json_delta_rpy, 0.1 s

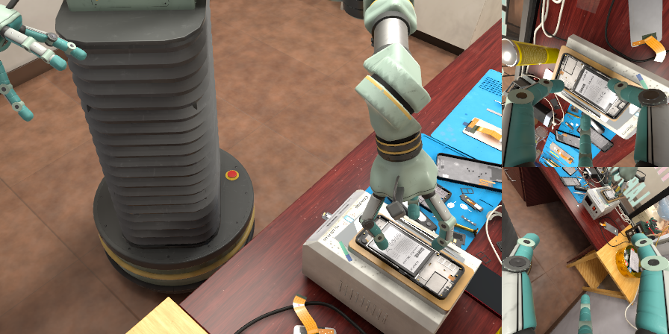R 418 -79 312, 28 73 -62, 96 -27 11, 142, tips 0 -82 147, 71 41 147, -71 41 147. L 665 486 190, 26 26 -93, 21 -96 -21, 73, tips 0 46 147, 38 -22 145, -38 -22 145. Camera 1109 226 822, -68 2 -73, 3 100 0

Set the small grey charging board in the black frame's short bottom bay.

{"left": {"position": {"x": -17.4, "y": -9.3, "z": -1.9}, "rotation": {"roll": 0.9, "pitch": 1.1, "yaw": -3.7}, "grip": 0.36, "thumb": {"thumb_x": 0.0, "thumb_y": -4.3, "thumb_z": -4.2}, "index": {"index_x": -6.1, "index_y": 3.5, "index_z": -5.3}, "middle": {"middle_x": 5.3, "middle_y": 3.7, "middle_z": -6.2}}}
